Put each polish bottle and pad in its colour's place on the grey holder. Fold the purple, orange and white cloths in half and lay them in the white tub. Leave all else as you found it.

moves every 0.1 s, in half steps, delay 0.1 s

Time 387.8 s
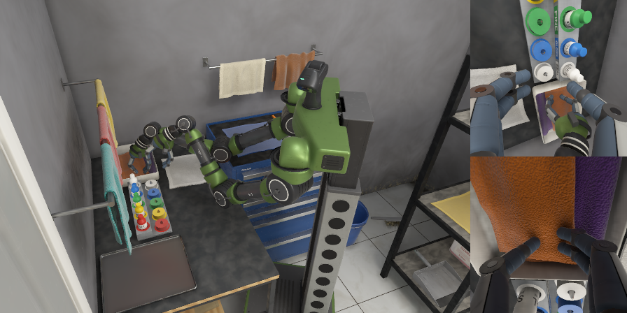C536 R380769590492600497592509538022t500480646i512519647m488519647e485734588 L413733557467594494408466482049t500534645i512467647m488468647e494745520

R513498503501498497500
R513498503502498495500
R512496501502498495500
R512496501502498495500i500500499
R512496501502498495500
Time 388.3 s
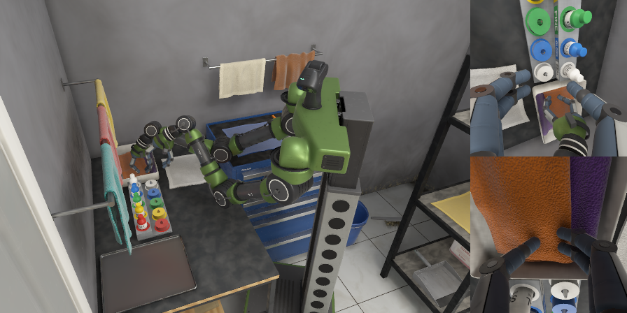C536 R383769591495600498592505540022t500480646i512519647m488519647e485735588 L413733557467594494408466482049t500534645i512467647m488468647e494745520

R513496500504498494500
R512496501
R508496498503498496500
R506498499
hold
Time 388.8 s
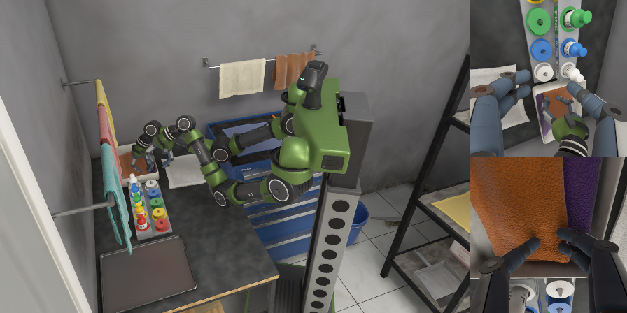C536 R384769591498600499591502541022t500480646i512519646m488519647e485734588 L413733557467594494408466482049t500534645i512467647m488468647e494745520

R504498498
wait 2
R502494499 L503496496
R502486499e496484502 L503488496e498488501
R502474499e498472501 L503474496e498474501
R504460498e498456501 L502458499e498458501
R504446498e497446499 L502446499e496446502
